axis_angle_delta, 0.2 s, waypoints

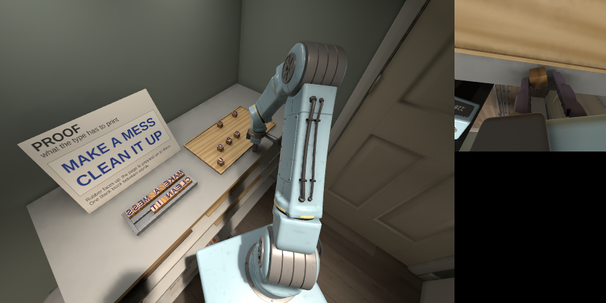R 505 -136 31, 0 0 -100, 78 -62 -1, 34. Head -18 49. Camera 14 160 645, 63 -21 -75, -31 -95 0

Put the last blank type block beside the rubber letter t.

position: 0.0 0.0 0.0; gripper: 0.0
head: 0.2 0.0
